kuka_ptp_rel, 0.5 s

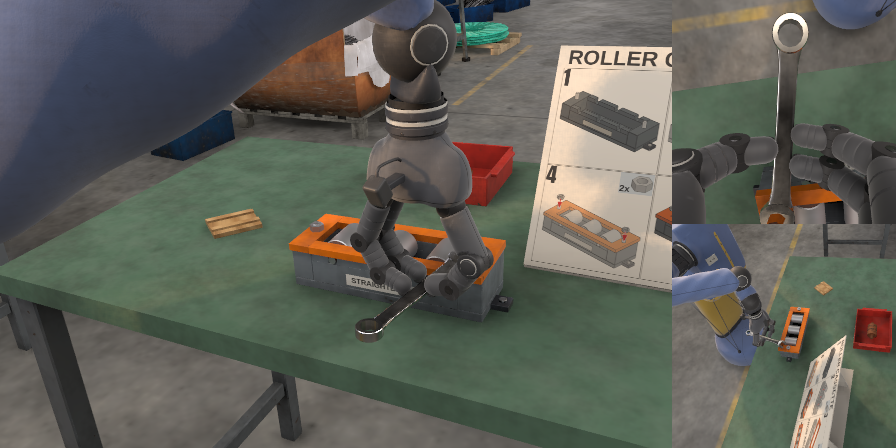R joints 131 46 -125 115 -75 23 56, 687 -306 930, 0 0 -100, -12 99 0, 10, tips 0 -17 159, 15 15 161, -15 16 160. Torso joints 513. Base. Camera 212 -724 1306, 59 69 -42, 73 -68 -8

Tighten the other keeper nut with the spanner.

PTP_REL {A1 -0.24, A2 -0.14, A3 -0.71, A4 0.19, A5 0.88, A6 -0.52, A7 0.29}
GRIP(0.0)
SET_torso({t1 0.8})
